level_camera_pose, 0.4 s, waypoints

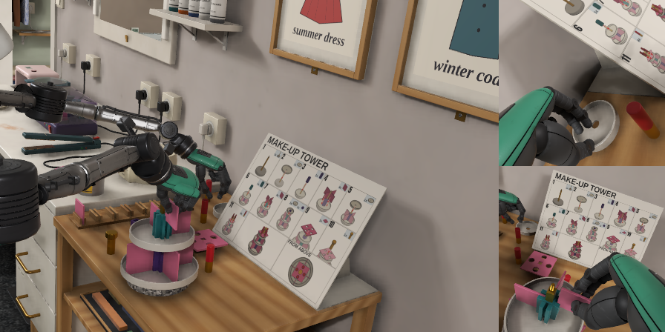R -102 498 1153, -11 92 37, 85 -10 52, 0, tips 15 39 124, 24 54 125, 7 53 125, -10 42 56, -22 41 51. L -26 636 1600, 25 97 -2, -96 25 9, 13, tips 15 -32 124, 24 -61 125, 6 -61 125, -10 -41 66, -22 -39 60. Base. Camera 1432, 4 32 95, 99 -11 0
R475624538489592537585490552000t500500500i500500500m500500500r500500500l500500500 L494659650525597498404525509013t500500500i500500500m500500500r500500500l500500500 B500500500

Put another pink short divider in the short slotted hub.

R474631539488593536585491553000t502516494i498493497m499492496l501499501 L494659650525597498404525509014l500500499
